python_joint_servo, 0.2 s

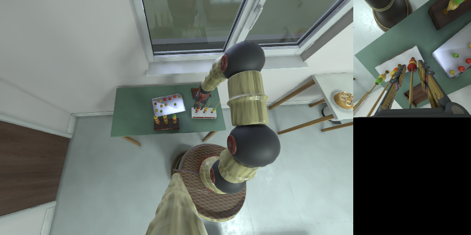R joints -13 23 45 94 -1 18 29, 510 106 147, 1 0 -100, 27 96 0, 37. Torso joints 378. Base. Camera 34 204 1083, 35 6 -93, 18 -98 0
arm.servo_j([-0.219, 0.395, 0.779, 1.634, -0.012, 0.320, 0.502])
arm.gripper.move(0.037)
torso.move(0.378)
base.move(0.000, 0.000, 0.000)

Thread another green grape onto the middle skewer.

arm.servo_j([-0.219, 0.395, 0.779, 1.634, -0.012, 0.319, 0.502])
arm.gripper.move(0.041)
